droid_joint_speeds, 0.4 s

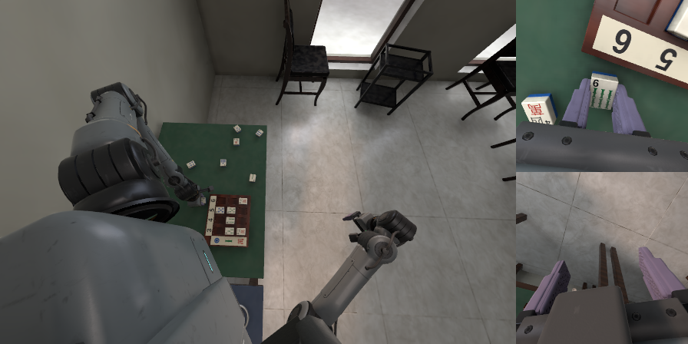R joints 21 -5 -14 84 1 -105 13, 535 -119 218, 0 0 -100, 0 -100 0, 94. L joints -6 74 -86 112 3 -38 -116, 26 364 26, 0 0 -100, -40 -92 0, 31. Torso joints 621. Base. Head 59 69. Camera 189 48 928, 19 31 -93, 86 -51 0

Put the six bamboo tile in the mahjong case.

[0.00, 0.00, 0.00, 0.00, 0.00, 0.00, 0.00, 0.00, 0.00, 0.15, 0.12, 0.29, -0.15, -0.14, 0.69, 1.00, 0.000, 0.000, 0.000, 0.000, 0.00, 0.00]
